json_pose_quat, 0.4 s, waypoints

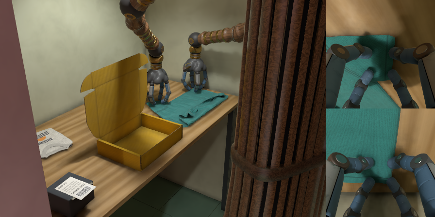R 781 -190 25, 0 0 -100, 96 -29 0, 44, tips 0 -32 179, 31 0 178, 0 31 178, -31 0 179. L 725 82 27, 0 0 -100, 78 63 0, 50, tips 0 35 180, 35 0 179, 0 -34 179, -35 0 179. Base. Camera -875 864 829, 80 -41 -43, -46 -89 -1
{"right": {"position": [0.781, -0.190, 0.025], "rotation": [0.001, 0.804, 0.595, 0.000], "gripper": 0.044, "thumb": [0.000, -0.032, 0.179], "index": [0.031, 0.000, 0.178], "middle": [0.000, 0.031, 0.178], "ring": [-0.031, 0.000, 0.179]}, "left": {"position": [0.725, 0.082, 0.027], "rotation": [0.001, -0.430, -0.903, 0.000], "gripper": 0.050, "thumb": [0.000, 0.035, 0.180], "index": [0.035, 0.000, 0.179], "middle": [0.000, -0.034, 0.179], "ring": [-0.035, 0.000, 0.179]}, "base": [0.000, 0.000, 0.000]}

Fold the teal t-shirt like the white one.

{"right": {"position": [0.781, -0.190, 0.020], "index": [0.031, 0.000, 0.179], "middle": [0.000, 0.032, 0.179], "ring": [-0.032, 0.000, 0.179]}, "left": {"position": [0.725, 0.082, 0.023], "thumb": [0.000, 0.035, 0.179]}}
